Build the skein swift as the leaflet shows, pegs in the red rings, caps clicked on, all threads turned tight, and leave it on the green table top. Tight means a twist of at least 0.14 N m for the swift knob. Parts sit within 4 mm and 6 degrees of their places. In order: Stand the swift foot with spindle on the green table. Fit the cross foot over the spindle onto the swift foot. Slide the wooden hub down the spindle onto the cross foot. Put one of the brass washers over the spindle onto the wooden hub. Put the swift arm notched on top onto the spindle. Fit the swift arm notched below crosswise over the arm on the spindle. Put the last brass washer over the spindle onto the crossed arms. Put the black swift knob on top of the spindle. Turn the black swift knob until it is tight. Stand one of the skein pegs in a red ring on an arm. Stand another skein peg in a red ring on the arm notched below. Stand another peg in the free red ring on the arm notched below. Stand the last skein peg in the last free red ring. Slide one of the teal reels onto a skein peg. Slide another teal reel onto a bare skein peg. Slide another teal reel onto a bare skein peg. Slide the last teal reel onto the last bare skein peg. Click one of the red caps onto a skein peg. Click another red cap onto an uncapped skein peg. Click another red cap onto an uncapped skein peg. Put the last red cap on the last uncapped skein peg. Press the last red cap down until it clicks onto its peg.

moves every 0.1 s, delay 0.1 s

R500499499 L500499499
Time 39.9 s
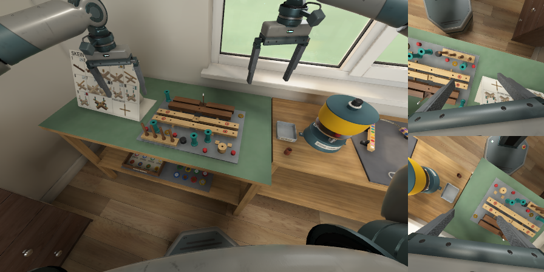C551 R559577380500600500401500488128e623524326 L423595383500600500401500488128e374538314 E493551

R500497499 L500497499
R500490499e498492502 L500490499e502493502
R500481498e498483502 L500481499e502483502
R500471498e498474502 L500472499e502474502
R500465498e497470502 L500466498e502470502
R500464499e497469502 L499464498e502469502
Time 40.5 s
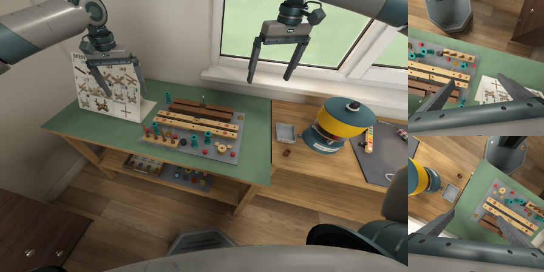C551 R559577380500600500401500488128e624524326 L423594383500600500401500488128e374538314 E493551

R499465499e497469502 L499465499e502469502
R499468499e497470502 L499467499e502470502
R499469499e497471502 L500469499e502471502
R500474499e498474502 L500474498e502474502
R500482499e499480502 L500482498e502481502
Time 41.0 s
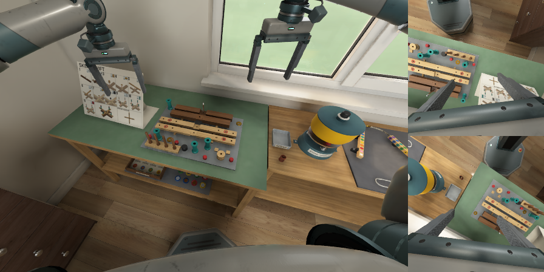C551 R558575380500600500401500488128e623523326 L422593383500600500401500488128e374537314 E493551

hold
L500497499
hold
hold
hold
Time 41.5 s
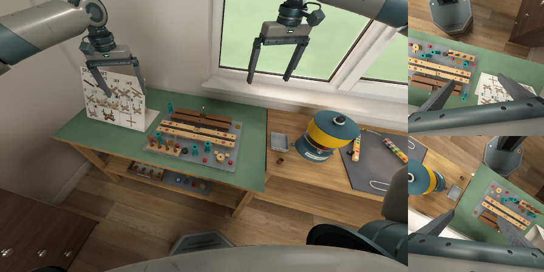C551 R559577380500600500401500488128e623524326 L422595383500600500401500488128e374538314 E493551

hold
B500500499
B501500493
B502500481
B504500467
B505500454
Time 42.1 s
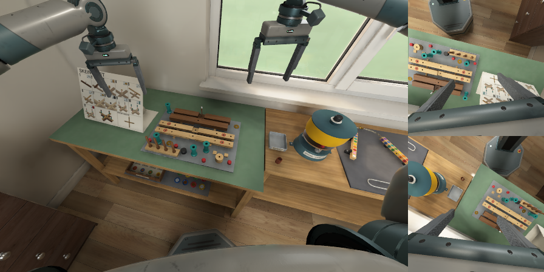C551 R559577380500600500401500488128e624524327 L423594383500600500401500488128e374538314 E493551

B507500444
B508500435
B509499428
B509499422
B509499420
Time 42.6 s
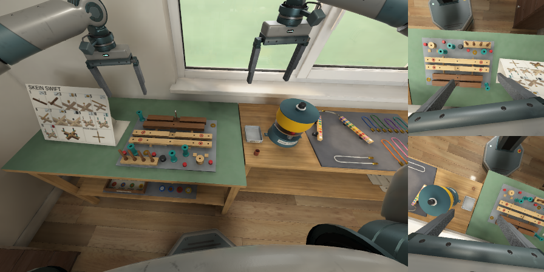C551 R559577380500600500401500488128e624524326 L423594383500600500401500488128e374538314 E493551

B509500420
B509500423
B508500428
B507499435
B507499444
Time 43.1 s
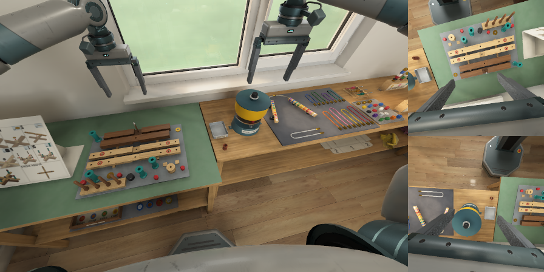C551 R559577380500600500401500488128e626524323 L423594383500600500401500488128e376538317 E493551

B506500455
B504500467
B502500481
hold
hold
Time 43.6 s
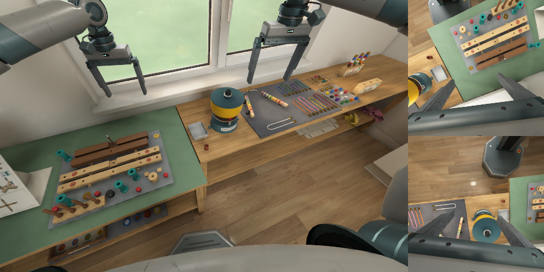C551 R558577380500600500401500488128e623524326 L423594383500600499401500488128e373538314 E493551

hold
hold
hold
hold
hold
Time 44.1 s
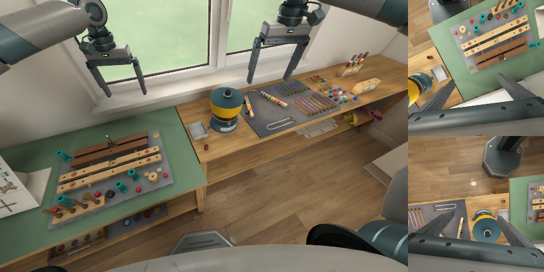C551 R559577380500600500401500488128e623524326 L423594383500600500401500488128e374538314 E493551

hold
E504500
E522498
E551496
E585493
E616491
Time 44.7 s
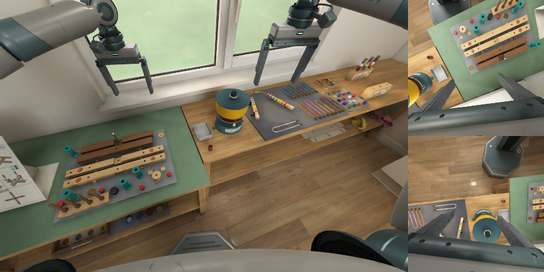C550 R569577375500600500400500495128e630524317 L433594388500600500400500495128e380538323 E497550

E639489
E651488
E652488
E640489
E617491
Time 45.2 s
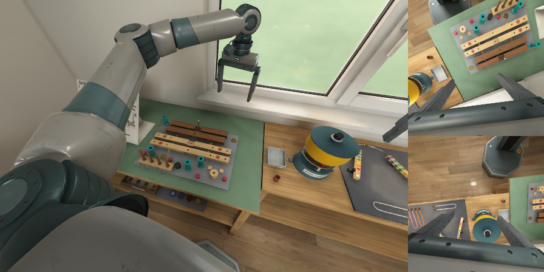C547 R642578299500600500420500559128e653525215 L546595395500600500420500559128e463539378 E536547

E585493
hold
hold
hold
hold
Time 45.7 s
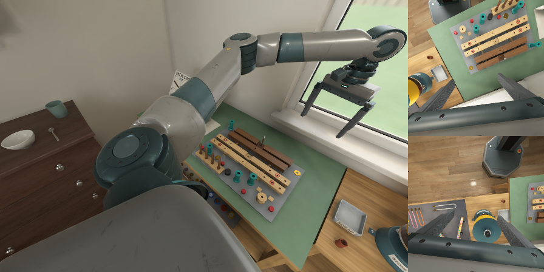C545 R656579232500600500452500588128e630525152 L610596360500600500452500588128e528540380 E561545

hold
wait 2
L490501502500501500500
L479503504500502500500
L461507508500504500500
L446509511500506500500
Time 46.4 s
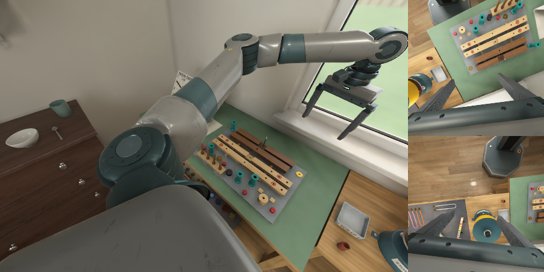C545 R656579230500600500453500588128e629525151 L609596359500600500454500589128e527540381 E562545

L434512514500508500500
L429514515500508500460
L428516515499508500460e433510522
L428516514499508501460e433510518
L428517514499508501460
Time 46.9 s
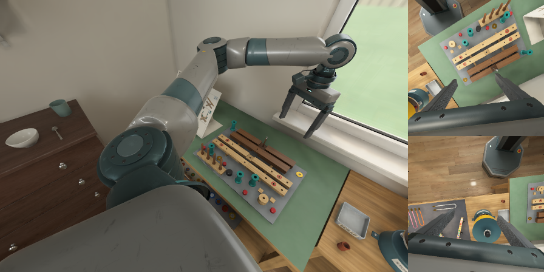C545 R656578230500600500453500588128e630525151 L585601365501600501463500593098e504544391 E562545

L428517514500508501460
L428519514500508501471
L429519514500508501500
L429520514500508501500
L430521514500508500500
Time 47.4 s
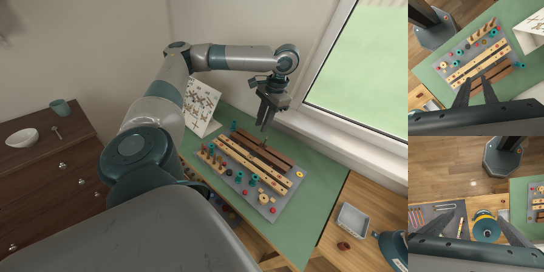C545 R656578230500600500453500588128e630525151 L559608370500600500472500596030e475549395 E562545

L430522514500508500500
L431524514500508501500
L432525514500508501500
L432527513500508501500
L433528513500508500500
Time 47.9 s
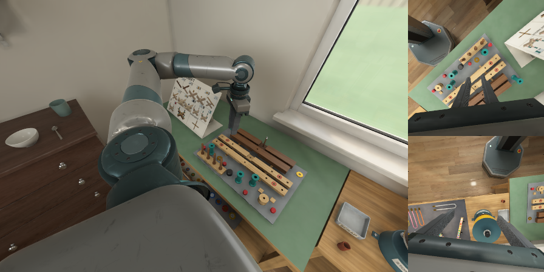C545 R657578231500600500453500588128e630525151 L529618377500600500485500599030e445554391 E562545

L433530513500508500500
L435533513500507500500
Re501500502 L436536512500507501500e445499467
L439540512500507501500e453499469
L443544511500507500500e460499471
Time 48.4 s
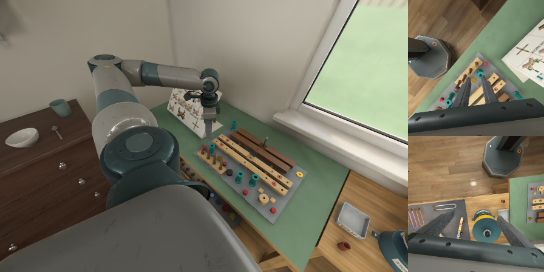C545 R657578231500600500453500588128e630525151 L503631383500600500495500600030e418554379 E562545

L450551510500506500500e471496478
L458557508501504500500e483498487
L471562505501503500500e498499499
L482564502e510503510
L492555500e518504515
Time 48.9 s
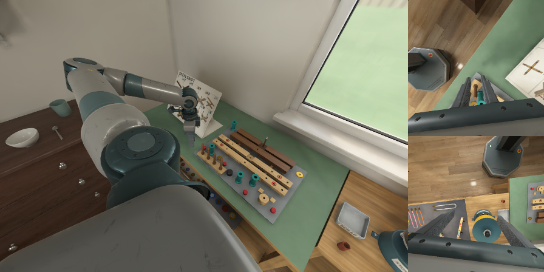C545 R657578231500600500453500588128e631526151 L484653387500600500503500600030e407553370 E562545

L497542499e519504514
L499524499e513503509
Le507502505
hold
hold
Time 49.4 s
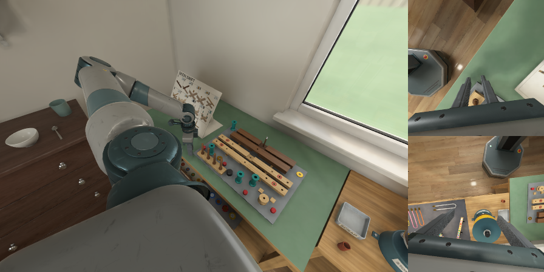C545 R657578231500600500453500588128e630525151 L481669387500600500504500600030e412554374 E562545

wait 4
L500498498
hold
hold
hold
L501502501
L502506502
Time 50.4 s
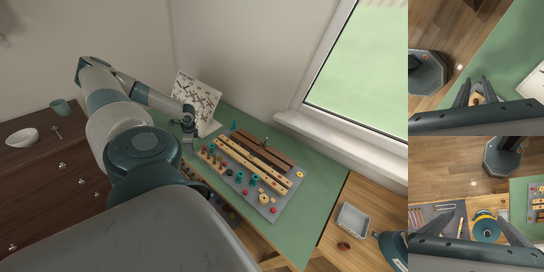C545 R657578231500600500453500588128e630525151 L482669387500600500504500600030e412554375 E562545

L504509502
L506508501
L508505501
L509502501
L510500503
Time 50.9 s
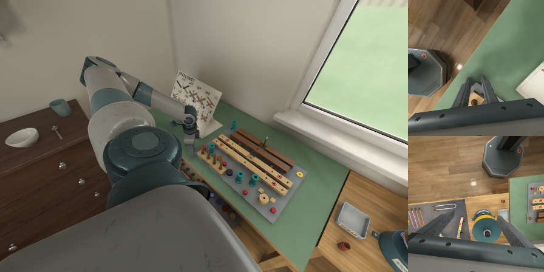C545 R657578231500600500453500588128e630525151 L483672388500600500504500600030e415555377 E562545

L511499504
L513499507
L515499508
L515499508
L515498508
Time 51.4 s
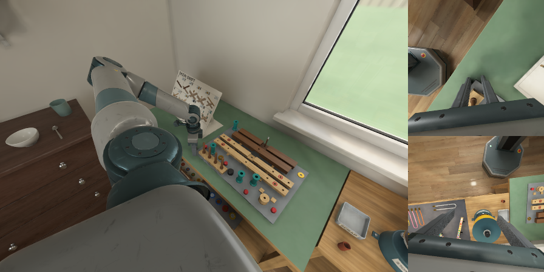C545 R657578231500600500453500588128e631525151 L487672390500600500504500600030e419556379 E562545

L515498508
L514498507
L514498507500500499497
L514498507
L515498507500500499490
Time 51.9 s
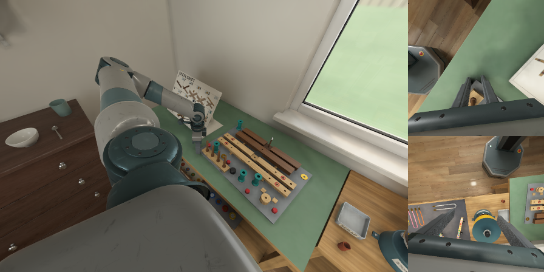C545 R657578231500600500453500588128e630525151 L492673393499600500504500600030e423557382 E562545

L513498507
L510498505501500500508
L506498502
L500498498
L497498497
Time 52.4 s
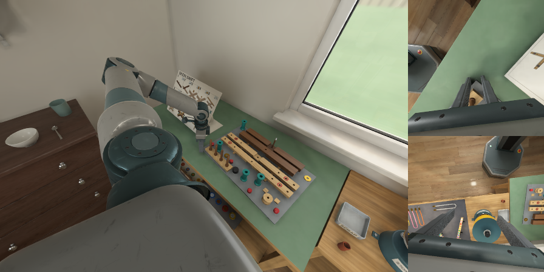C545 R657578231500600500453500588128e630525151 L496672396499600500504500600030e427558384 E562545

L496498497
L496499497
hold
hold
hold
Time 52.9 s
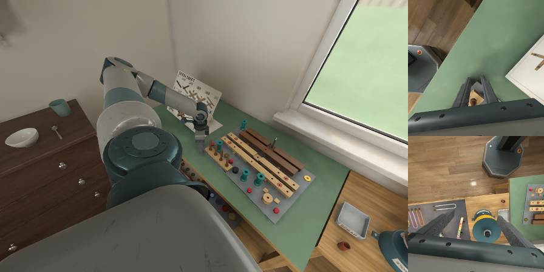C545 R657578231500600500453500588128e630525151 L495672395500600500504500600030e426557383 E562545

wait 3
L499499499
hold
hold
L499490499
L499479499
L500461499
L500447499
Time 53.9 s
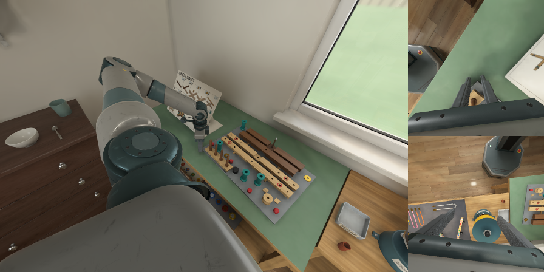C545 R657578231500600500453500588128e630525151 L495670395500600500504500600030e424557382 E562545

Re501500502 L500438499e478497486
L503437499500501500516
L515442498500504500500
L530451498499508500500
L547462498500512500500
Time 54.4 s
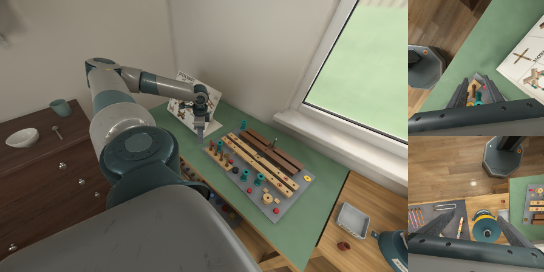C545 R657578231500600500453500588128e631526151 L496648395500600500505500600046e417556378 E562545

L559472498500515500500
L567480498500516500500
L569485498500517500500
L570490497500518500500
L571493497500518500500e571499523
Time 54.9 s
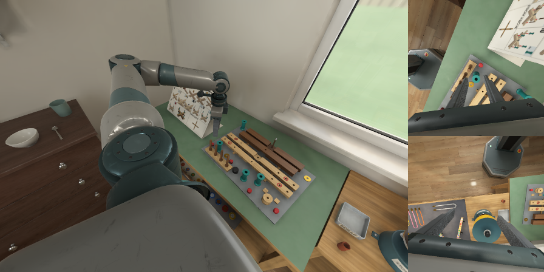C545 R657579231500600500453500588128e630526151 L519637395500600500524500597046e435556387 E562545

L571496497500518500500e572498519
L571498497500518500500e574497515
L571500497501518499500
L571501498501518499500
L571503498501517499500
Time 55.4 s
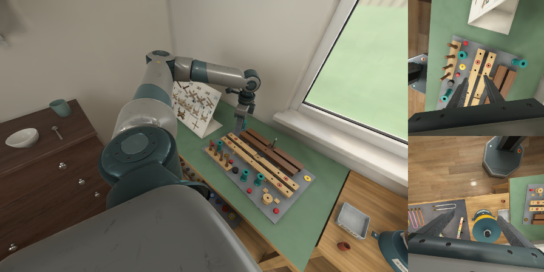C545 R657578231500600500453500588128e630525151 L547635394499600499548501588046e463555395 E562545

L571504498500517499500
L570506498500517499500e574502495
L570508498500518499500
L569510498501517499500
L564512498501516499500
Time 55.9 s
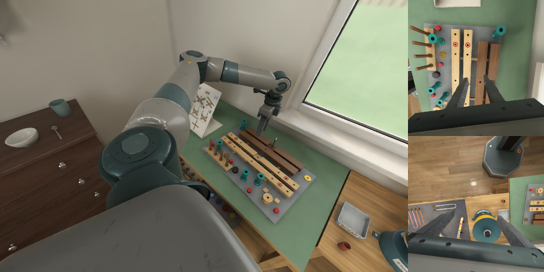C545 R657578230500600500453500588128e630525151 L576637393500600499568501574046e492555394 E562545

L551514498501513499500
L536514499501509499500
L519510499501505499500
L508505500
hold
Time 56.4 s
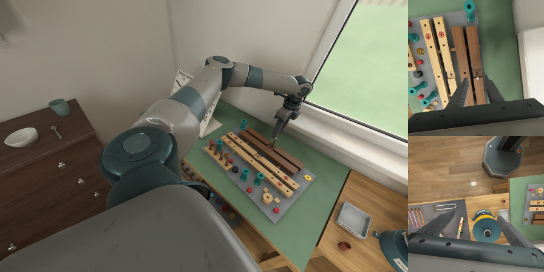C545 R656577230500600500453500588128e629525151 L596642393500600499579501561046e512558389 E562545

hold
hold
hold
L500504500500500500503
L501509501
L503514502e512506495
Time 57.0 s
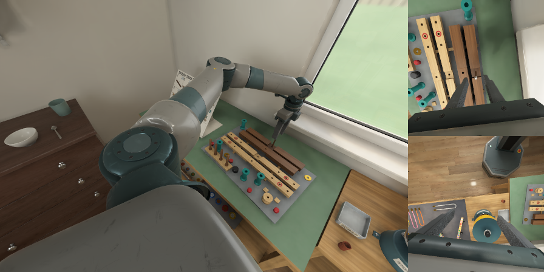C545 R656577230500600500453500588128e629525151 L597643393500600500580500560049e512559389 E562545

L504516503
L505516504
L505517504
L503517504
L502518502
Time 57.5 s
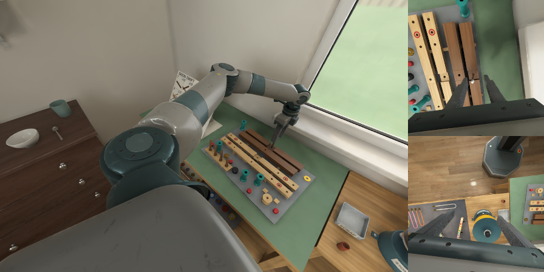C545 R656579230500600500453500588128e630526151 L599652395500600500580500560049e516563387 E562545

L501522501
L500526499
L499526499
L499522500
L501516501
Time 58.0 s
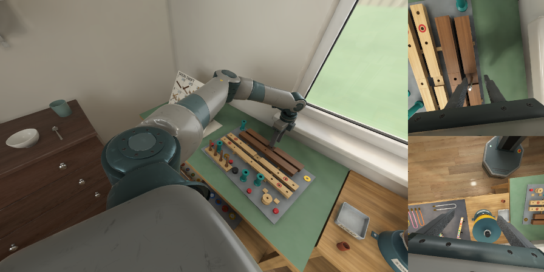C545 R656579230500600500453500588128e630526151 L599662395500600500580500560049e518569386 E562545

L504509503
L506504504
L507501504
L504499504
hold
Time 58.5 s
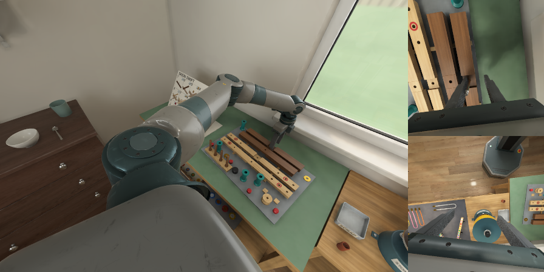C545 R656579230500600500453500588128e630526151 L601665397500600500580500560049e520572384 E562545

L497498498
L492499494
L488499491e493497504
L487499491e492495505
L491498493e495497503
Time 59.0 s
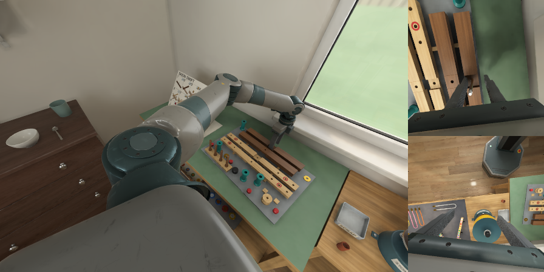C545 R656579230500600500453500588128e629526151 L599665396500600500580500560049e519571384 E562545

L494499495
hold
hold
hold
L498502499500501500500
L498506499
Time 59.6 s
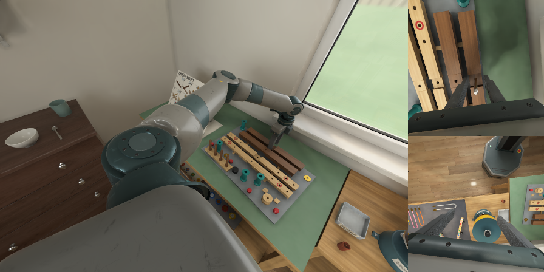C545 R656578230500600500453500588128e629525151 L598664394500600500580500560049e517569386 E562545

L498510500
L499510500500501500500
L499507500
L499503499
hold
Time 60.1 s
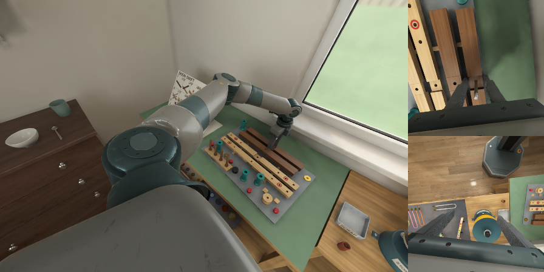C545 R656578230500600500453500588128e629525151 L597668394500600500581500559049e517571385 E562545

L499499499500500500479
hold
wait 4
L499490499
L499479499
L499461499
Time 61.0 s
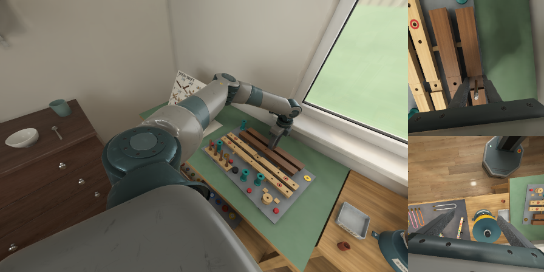C545 R656578230500600500453500588128e629525151 L597668394500600500581500559040e517571385 E562545

L495448498e492474507
L484443492e481469511
L470445486
L456452480
L446459476
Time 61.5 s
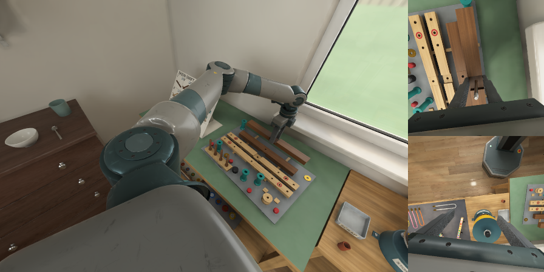C545 R656578230500600500453500588128e629525151 L594650392500600500581500559040e510561389 E562545

L439466474
L436470474
L434474475e442488509
L433476477e441490505
L431479479499501501500e439491502
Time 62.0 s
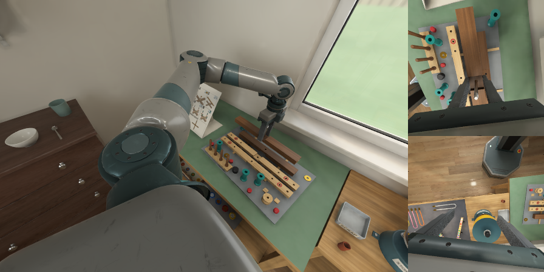C545 R656578230500600500453500588128e630525151 L571636383501600501581499559040e487555395 E562545

L430481481
L428483484
L427485488
L427487492
L426489497
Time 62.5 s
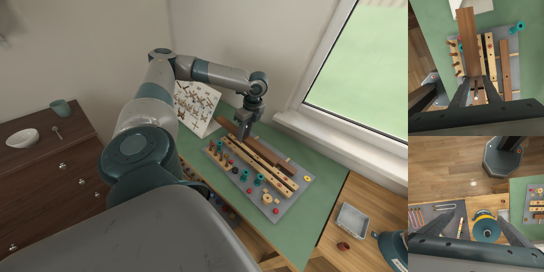C545 R657579230500600500453500588128e630526151 L543630376500600500581500559040e460553394 E562545

L427492502
L426495508500501501500
L428500515
L431505522e432507464
L436513528e440508465
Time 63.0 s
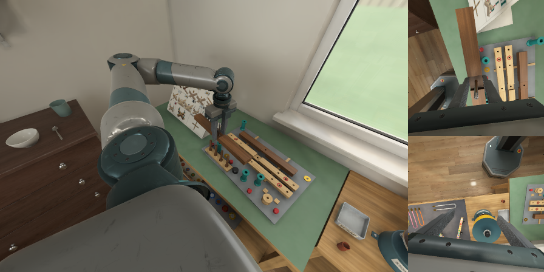C545 R657579231500600500453500588128e630526151 L517627377500600500581500558040e429555385 E562545

L441520534e451508468
L449530536
L456539537
L466550533501500500500
L475557527
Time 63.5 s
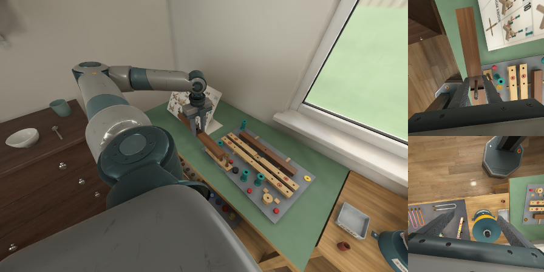C545 R657579231500600500453500588128e631526151 L492636391500600499582501558040e410557373 E562545

L485563517e509502506
L492564508e517502513
L497554502e518504513
L499541499
L500523499
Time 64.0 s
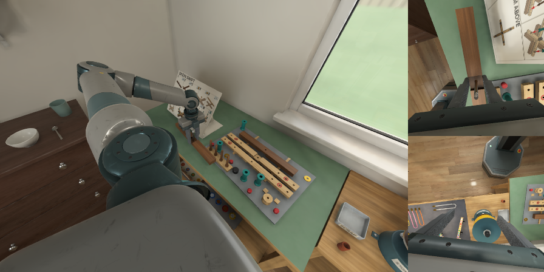C545 R657579231500600500453500588128e630526151 L485661399500600499582500558040e412557374 E562545

hold
hold
hold
hold
hold
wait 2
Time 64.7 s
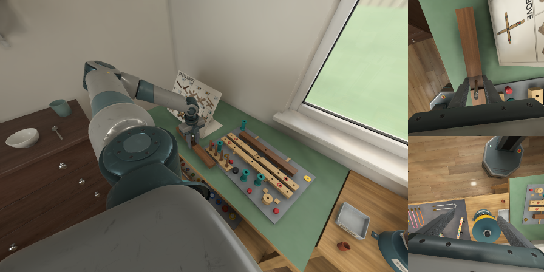C545 R657579231500600500453500588128e630526151 L485668399500600500582500558040e414558376 E562545

L501497498
hold
hold
L500498499
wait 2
L500502499
L500506499
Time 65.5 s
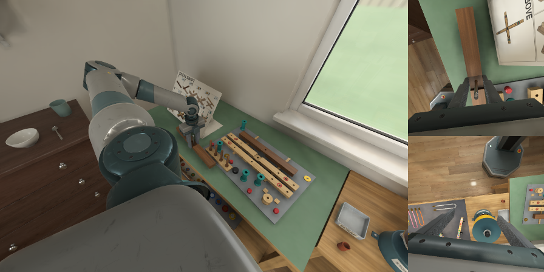C545 R657579231500600500453500588128e630526151 L485668399500600500582500558040e414558376 E562545

L500509500
L499510500
L499509499
L499507499
hold
